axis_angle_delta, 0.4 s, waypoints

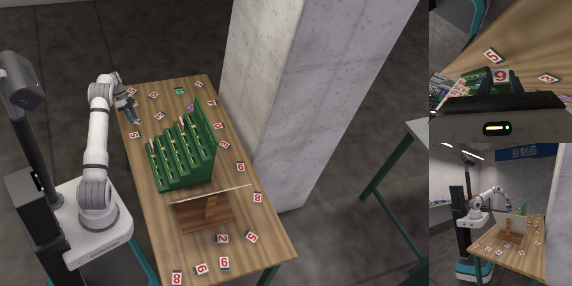R 440 451 79, 14 -62 -77, 75 58 -32, 37. Base. Camera -120 -819 1572, 43 48 -77, 82 -56 11

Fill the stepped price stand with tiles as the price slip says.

position: -0.2 -5.9 2.6; rotation: -0.58 0.41 0.70 37.6; gripper: 0.0
